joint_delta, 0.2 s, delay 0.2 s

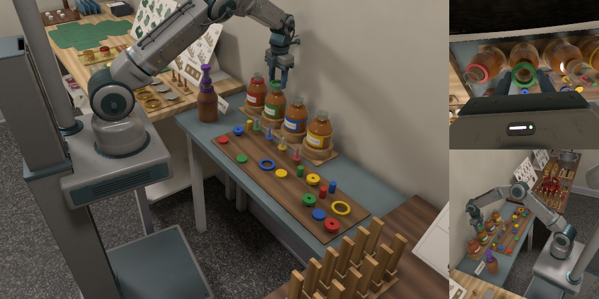R joints 5 52 26 74 -24 59 17, 680 111 190, 1 0 -100, 14 -99 0, 54. Torso joints 552. Base. Camera -25 -903 816, 34 72 -61, 90 -44 -2

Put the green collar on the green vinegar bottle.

R500503498503499494501490 B500500500
